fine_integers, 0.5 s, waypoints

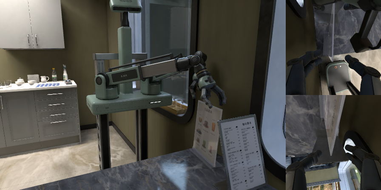R 665 220 318, 55 10 -83, -3 99 10, 59, tips 0 -39 145, 12 38 147, -12 38 147. L 516 245 320, 36 -25 -90, -16 -97 20, 59, tips 0 39 146, 12 -38 146, -12 -37 146. Camera 1380 -482 557, -90 39 -20, 40 92 -1
66507,22009,31794,44,25605,1352,5942,0,-3889,14549,1151,3766,14678,-1152,3759,14684,51585,24547,31971,28515,-1795,5567,5893,0,3859,14553,1152,-3751,14643,-1151,-3737,14628

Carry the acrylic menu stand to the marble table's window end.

63885,21772,38530,75,25667,1419,6039,0,-3946,14550,1151,3835,14679,-1152,3787,14686,48669,24854,39043,28877,-1596,5725,5993,0,3891,14554,1151,-3827,14627,-1152,-3792,14623
